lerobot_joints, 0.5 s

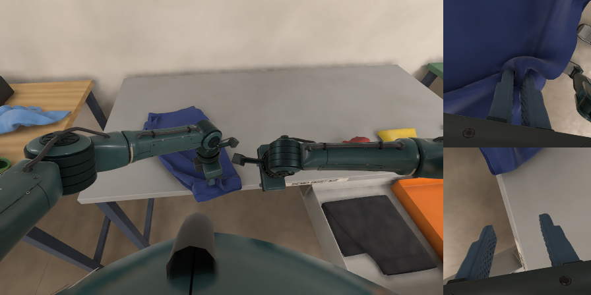R joints 64 45 -95 115 38 -73 -9, 444 -160 285, 42 -1 -91, 91 -1 42, 50. L joints 68 2 -102 57 78 -68 -18, 492 -10 207, 0 -1 -100, -98 -21 1, 10. Torso joints 501. Base. Head -6 49. Camera 107 -8 801, 66 -7 -75, -10 -100 0
{"right_j1.pos": 64.3, "right_j2.pos": 44.7, "right_j3.pos": -95.0, "right_j4.pos": 115.1, "right_j5.pos": 38.1, "right_j6.pos": -72.5, "right_j7.pos": -8.9, "right_grip.pos": 45, "left_j1.pos": 67.9, "left_j2.pos": 2.2, "left_j3.pos": -101.6, "left_j4.pos": 57.2, "left_j5.pos": 77.7, "left_j6.pos": -67.7, "left_j7.pos": -18.5, "left_grip.pos": 9, "t1.pos": 501.1, "forward.pos": 0.0, "left.pos": 0.0, "turn_left.pos": 0.0, "pan.pos": -5.7, "tilt.pos": 48.6}

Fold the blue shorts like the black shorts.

{"right_j1.pos": 64.4, "right_j2.pos": 44.8, "right_j3.pos": -95.0, "right_j4.pos": 115.2, "right_j5.pos": 38.2, "right_j6.pos": -72.6, "right_j7.pos": -8.9, "right_grip.pos": 45, "left_j1.pos": 68.0, "left_j2.pos": 2.6, "left_j3.pos": -102.3, "left_j4.pos": 59.5, "left_j5.pos": 77.3, "left_j6.pos": -67.6, "left_j7.pos": -16.4, "left_grip.pos": 5, "t1.pos": 500.0, "forward.pos": 0.0, "left.pos": 0.0, "turn_left.pos": 0.0, "pan.pos": -5.6, "tilt.pos": 48.6}
